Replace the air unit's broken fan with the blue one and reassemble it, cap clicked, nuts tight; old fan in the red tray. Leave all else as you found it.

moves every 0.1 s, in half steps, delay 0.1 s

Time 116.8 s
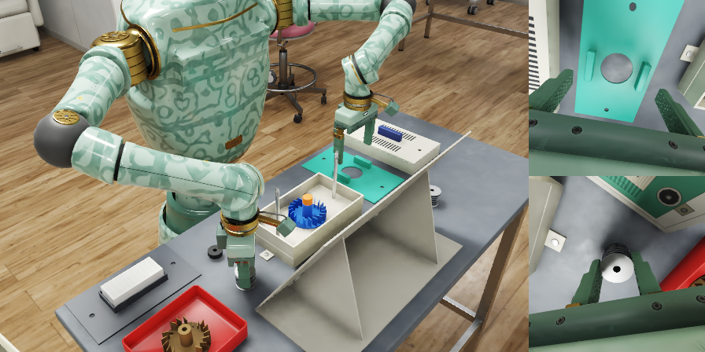C535 R490680420500600500499500400039e422602424 L556670512500600499429500430110e589598574

L501562501500502500500
L500552500
L499536501
L499518501
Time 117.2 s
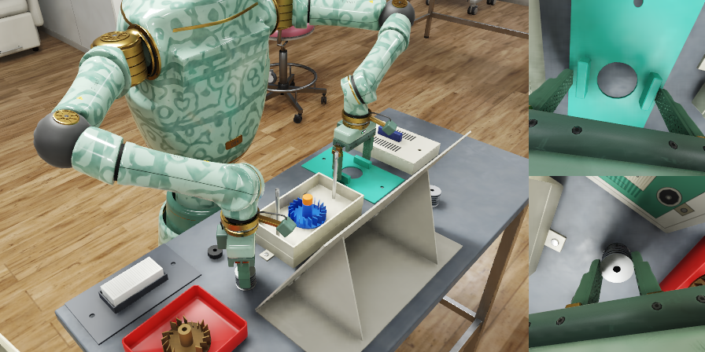C535 R490680420500600500499500400039e422602424 L556682512500600500428500431110e589605573

hold
L500500500
L500498500500500500460
L500498500500500500460
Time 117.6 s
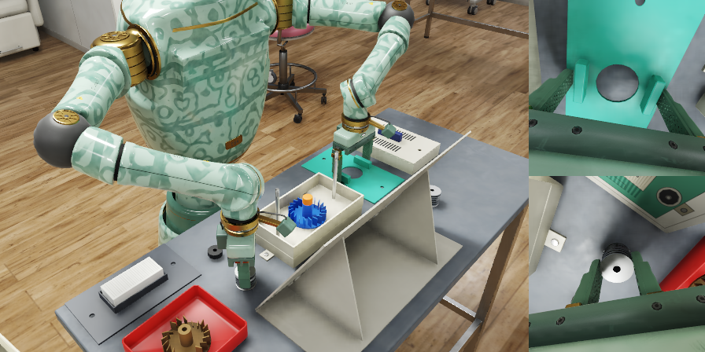C535 R490680420500600500499500400039e422602424 L556683512500600500428500431110e588606573

L499500501500500500460
L499500501500500500490
L499500501500500500490
L500500500500500500490
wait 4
L499462501
L499424501
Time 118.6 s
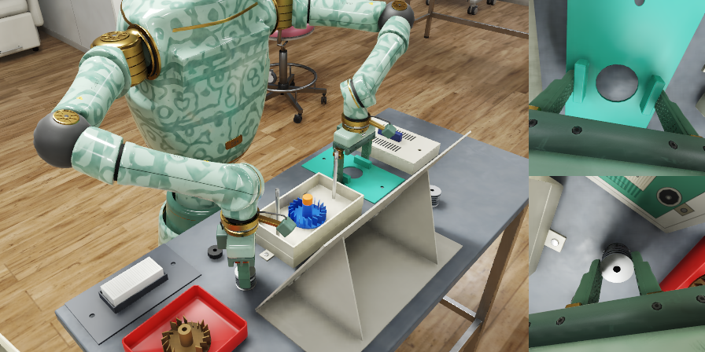C535 R490680420500600500499500400039e422602424 L556683512500600500428500431099e588606573

L500398500
L497392500
L499388499500508500500
L496388496500520500500e493430504
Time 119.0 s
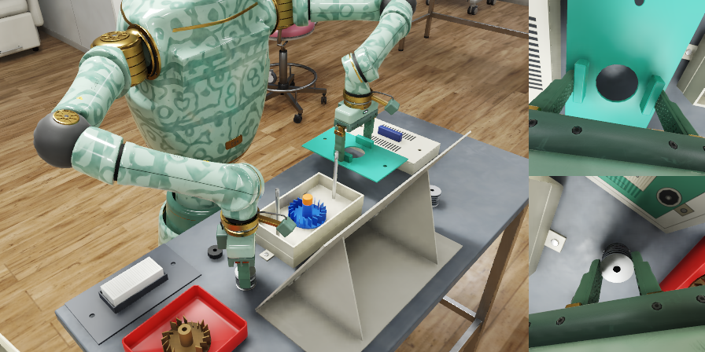C535 R490680420500600500499500400039e422602424 L556665512500600500428500431099e589596575

L488396481501542499500
L476406463501560499500
L459428439500568500500
L448450422500570500500
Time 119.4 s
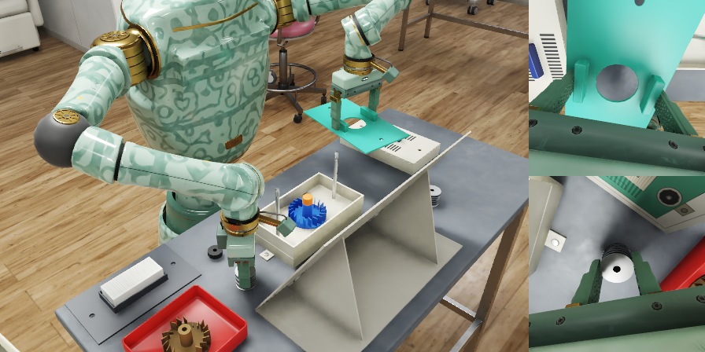C535 R490680420500600500499500400039e422602424 L553644509500600500412500453099e586582572

L444474412500570500500
L442490409500570500500
L440504408497570500500
L440510408497570500500
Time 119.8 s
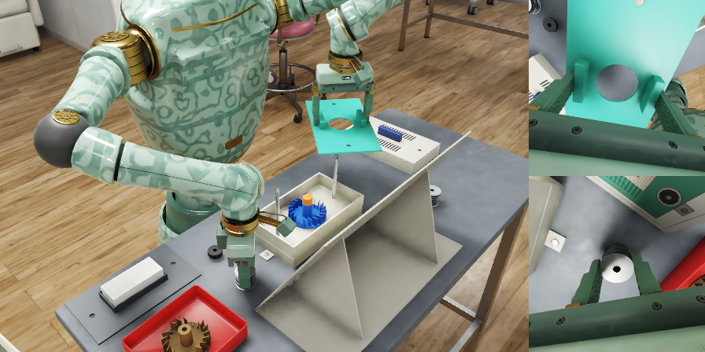C535 R490680420500600500499500400039e422602424 L542637491500600501400500502099e578576553

L442514409497570500500
L443514411499568499500
L447514415499564499500
L454512425499556501500
